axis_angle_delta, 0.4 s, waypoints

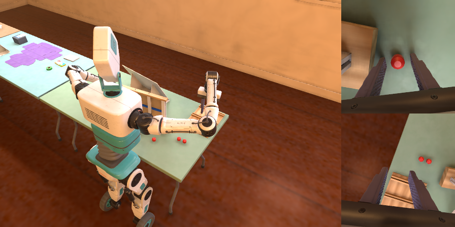R 429 -401 363, 0 0 -100, -22 98 0, 46. L 392 391 16, 0 0 -100, -48 88 0, 53. Base. Camera -609 -839 1334, 62 42 -66, 57 -82 1

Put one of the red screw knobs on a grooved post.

left position: 0.0 -0.1 0.0; rotation: -0.06 -0.05 1.00 0.4; gripper: 1.3
base: 0.0 0.0 0.0
